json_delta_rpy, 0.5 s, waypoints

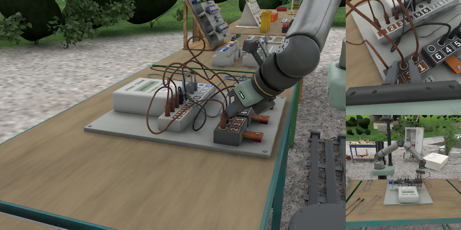R 361 516 872, 63 -33 -71, -46 -89 0, 22. Base. Camera 195 1307 1170, 34 -87 -35, -93 -36 -1

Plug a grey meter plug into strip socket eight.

{"arm": {"position": {"x": -20.6, "y": 5.1, "z": 125.3}, "rotation": {"roll": 1.6, "pitch": 3.3, "yaw": 0.1}}, "base": {"forward": 0.0, "left": 0.1, "turn_left": 0.0}}
